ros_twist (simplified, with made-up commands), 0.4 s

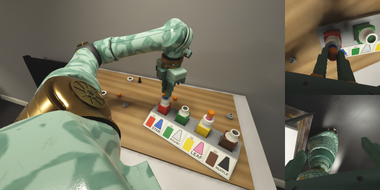R 365 -320 267, 0 1 -100, -22 -98 -1, 110. L 374 388 156, 0 1 -100, -1 -100 -1, 18. Base. Head 63 42. Camera 111 73 498, 33 67 -67, 89 -45 0

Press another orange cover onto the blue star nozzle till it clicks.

right_twist: {linear: {x: 0.000, y: 0.000, z: 0.000}, angular: {x: 0.00, y: 0.00, z: 0.00}}
right_gripper: {position: 0.110}
left_twist: {linear: {x: 0.001, y: -0.002, z: -0.016}, angular: {x: 0.00, y: 0.00, z: 0.00}}
left_gripper: {position: 0.000}
cmd_vel: {linear: {x: 0.000, y: 0.000}, angular: {z: 0.000}}
head: {pan: 0.00, tilt: 0.00}
